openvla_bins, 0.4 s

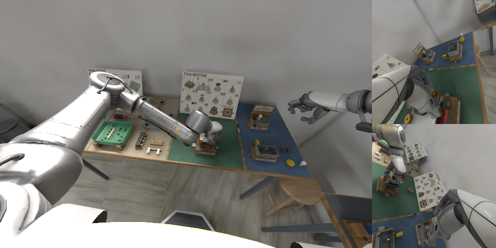R 447 -32 497, 11 44 89, -59 -69 42, 12, tips 16 30 123, 18 71 124, 6 47 80, -11 43 71. L 149 85 667, 1 65 76, -84 42 -34, 5, tips 17 -36 122, 18 -67 123, 7 -48 70, -11 -45 62. Base. Head 7 49. Camera 683, 0 -66 -75

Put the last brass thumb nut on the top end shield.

128 128 128 128 128 128 31 128 128 128 128 128 128 128 128 128 128 128 128 128 128 128 127 133 135 9 128 131 129 128 124 130 128 128 128 128 128 128 128 128 128 128 128
